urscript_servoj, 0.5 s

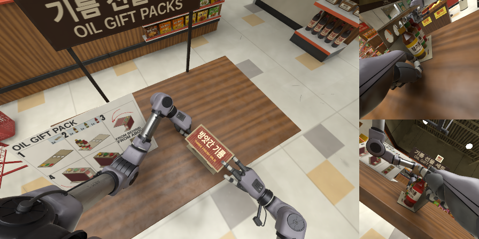R joints -6 17 111 97 -69 -72, 404 -95 50, 20 73 -65, 20 62 76, 0, tips 57 103 74, 31 145 93, 5 41 64, -20 142 101, -27 36 54. L joints 20 6 90 55 -103 -70, 490 161 -4, -3 -19 -98, -6 98 -18, 0, tips 33 -78 94, 27 -111 121, 5 -40 64, -11 -37 59, -27 -36 55. Torso joints 438. Base. Head 30 62. Camera 217 32 713, 41 23 -88, 50 -87 0
servoj([-0.1071, 0.2882, 1.9424, 1.6978, -1.2081, -1.2502]) # right
rq_move(255) # right
set_thumb([0.057, 0.103, 0.074]) # right
set_index([0.031, 0.145, 0.093]) # right
set_middle([0.005, 0.041, 0.064]) # right
set_ring([-0.020, 0.142, 0.101]) # right
set_little([-0.027, 0.036, 0.054]) # right
servoj([0.3576, 0.0991, 1.5768, 0.9627, -1.8063, -1.2292]) # left
rq_move(255) # left
set_thumb([0.033, -0.078, 0.094]) # left
set_index([0.027, -0.111, 0.121]) # left
set_middle([0.005, -0.040, 0.064]) # left
set_ring([-0.011, -0.037, 0.059]) # left
set_little([-0.027, -0.036, 0.055]) # left
set_torso([0.438])
set_base([0.000, 0.000, 0.0000])
set_head([0.5222, 1.0807])

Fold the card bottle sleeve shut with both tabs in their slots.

servoj([-0.1376, 0.2917, 1.9856, 1.6492, -1.2101, -1.5858]) # right
set_thumb([0.057, 0.104, 0.074]) # right
set_index([0.047, 0.139, 0.098]) # right
set_middle([0.005, 0.040, 0.064]) # right
set_ring([-0.039, 0.144, 0.093]) # right
set_little([-0.027, 0.036, 0.055]) # right
servoj([0.3458, 0.0743, 1.5761, 0.8699, -1.8112, -1.2451]) # left
set_thumb([0.033, -0.078, 0.095]) # left
set_index([0.024, -0.079, 0.126]) # left
set_middle([0.005, -0.039, 0.064]) # left
set_ring([-0.012, -0.037, 0.059]) # left
set_torso([0.437])
set_base([0.000, 0.000, -0.0004])
